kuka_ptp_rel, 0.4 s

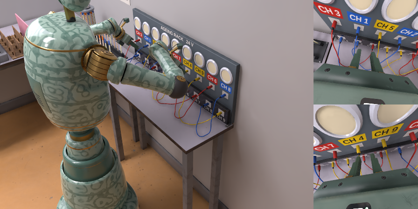R joints 67 34 -76 113 60 -103 107, 539 -122 189, 63 -1 -77, -1 -100 0, 28. L joints 37 49 -40 130 60 -105 87, 488 238 205, 64 -1 -76, -1 -100 0, 28. Torso joints 342. Base. Camera -422 -1339 1149, 44 67 -60, 81 -58 -5

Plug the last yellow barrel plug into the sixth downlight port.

R: PTP_REL {A1 -2.06, A2 14.92, A3 1.64, A4 11.82, A5 -0.37, A6 4.56, A7 -2.59}
L: PTP_REL {A1 -0.06, A2 0.04, A3 0.01, A4 -0.02, A5 -0.06, A6 0.11, A7 -0.06}
